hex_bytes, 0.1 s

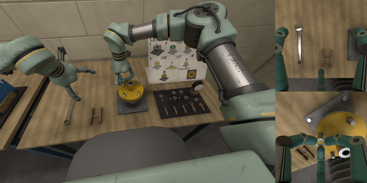R -79 426 408, 0 100 0, 62 0 -79, 17, tips 0 -18 133, 14 8 133, -14 7 133. L -276 361 341, -7 88 47, 80 -23 55, 142, tips 0 82 147, 71 -41 147, -71 -41 147. Base. Head -8 52. Camera 1391, 0 79 62, 100 0 0

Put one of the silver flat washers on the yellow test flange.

7FB7F7825800800800FC080080080080080080080080080080080080080080080000C800800800800800800800800800800800800800800
